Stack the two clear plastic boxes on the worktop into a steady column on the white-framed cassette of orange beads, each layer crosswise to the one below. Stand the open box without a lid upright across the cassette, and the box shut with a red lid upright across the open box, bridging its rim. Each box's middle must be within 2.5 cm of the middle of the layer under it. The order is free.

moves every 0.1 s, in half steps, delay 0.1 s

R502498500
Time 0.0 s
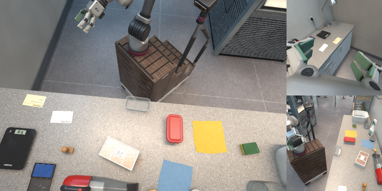C566 R430649404433550445462540583112

R508500497
R515506490502500498500
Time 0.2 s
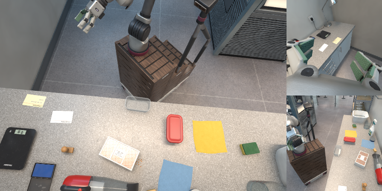C566 R430649404433550445462541583112

R531516480506502497500
R544530465509504495500
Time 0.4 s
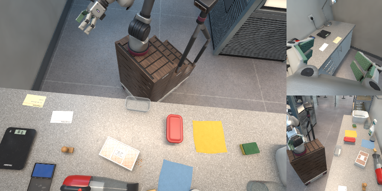C566 R432650402434551446463540584112

R558540453511506493500
R567546446511508495500
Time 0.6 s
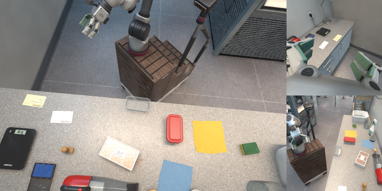C566 R437654398433554449465537586112

R574548440512510497500
R576550437512512499500
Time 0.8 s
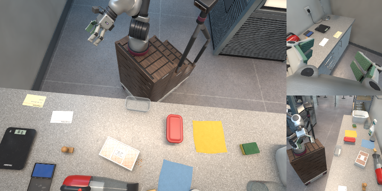C566 R444659393432557454469534589112

R578552435510514503500
R580554435509514505500
